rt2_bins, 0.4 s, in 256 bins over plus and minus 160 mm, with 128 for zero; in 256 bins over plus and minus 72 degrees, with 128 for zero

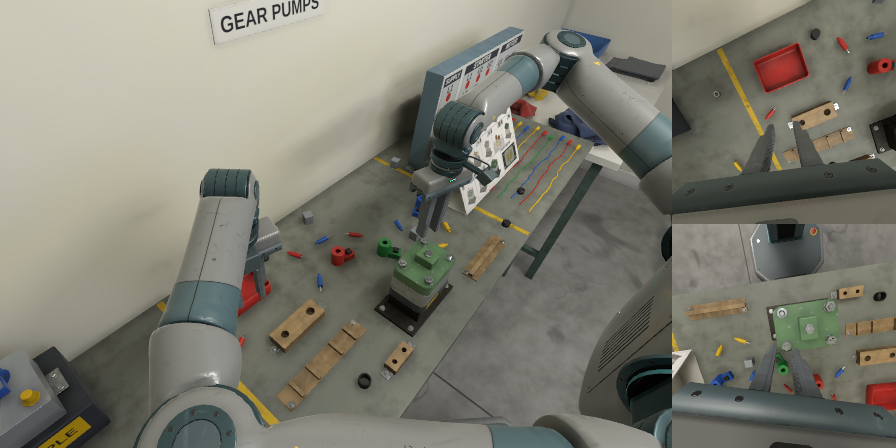R 500 -94 184, 0 0 -100, 29 96 0, 27. L 665 287 163, 3 -1 -100, -26 -97 1, 34. Base. Camera 271 525 777, 45 -56 -69, -76 -65 4

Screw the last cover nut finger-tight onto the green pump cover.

0 170 70 131 128 128 128 202 177 186 106 126 122 128 188 128 128 128
